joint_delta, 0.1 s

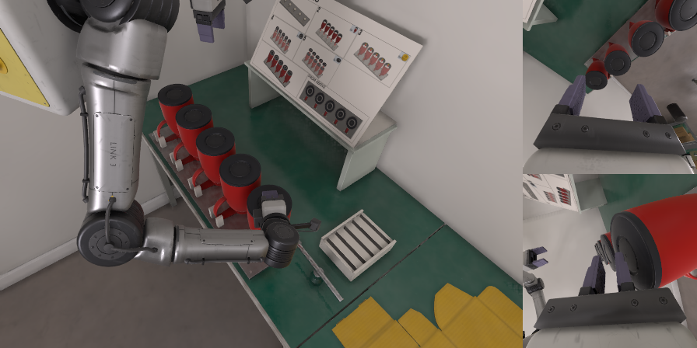R joints -36 -3 54 96 98 -81 -15, 123 -422 1000, 81 45 -36, -32 -18 -93, 20. L joints 94 -2 -107 94 94 -72 -169, 422 -119 1252, 0 0 -100, -99 -12 0, 71. Torso joints 644. Base. Camera -322 -588 1691, 58 25 -78, 40 -92 0

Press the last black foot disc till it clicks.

R501499486515461524520500 B500500500
